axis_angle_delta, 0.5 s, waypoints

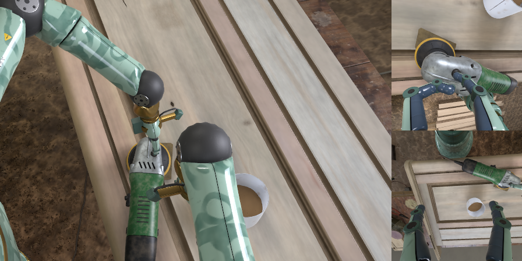R 358 14 380, 0 0 -100, 0 100 0, 83, tips 0 -49 96, 0 49 97. L 394 252 177, 9 -18 -98, -4 -98 17, 0, tips 0 0 96, 0 -7 72. Camera 175 -267 1058, 30 50 -81, 93 -36 12

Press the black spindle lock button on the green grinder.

right position: 0.0 -0.1 0.0
left position: 0.1 0.0 -0.9; rotation: 0.87 0.12 -0.48 0.1; thumb: 0.0 -0.1 -0.1; index: 0.0 0.0 0.0
